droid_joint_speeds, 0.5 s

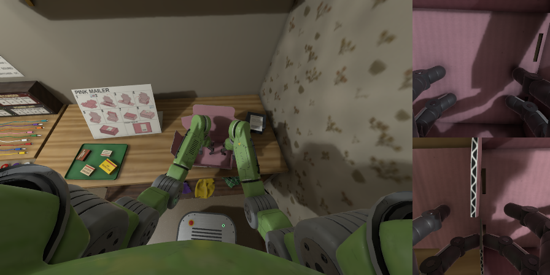R joints -13 -3 28 83 134 126 59, 493 -110 35, 11 0 -99, 2 100 0, 61, tips 19 -43 147, 18 34 147, -18 7 140, -18 -7 140. L joints -19 8 22 72 135 127 63, 500 56 16, 1 0 -100, 1 100 0, 76, tips 18 43 145, 18 -49 145, -18 -38 145, -18 38 143. Torso joints 748. Base. Camera 98 4 781, 54 4 -84, 7 -100 0

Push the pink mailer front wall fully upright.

[0.00, -0.02, 0.01, 0.02, 0.00, 0.00, 0.00, 0.52, 0.000, 0.000, 0.000, 0.000, 0.000, 0.000, 0.000, 0.000, 0.000, 0.000, 0.000, 0.000, -0.24, -0.42, 0.55, 0.35, -0.58, 0.76, -0.34, 0.59, 0.000, 0.008, -0.008, 0.000, -0.006, -0.014, 0.000, -0.012, -0.013, 0.000, 0.020, 0.002, 0.002, 0.000, 0.000, 0.000]
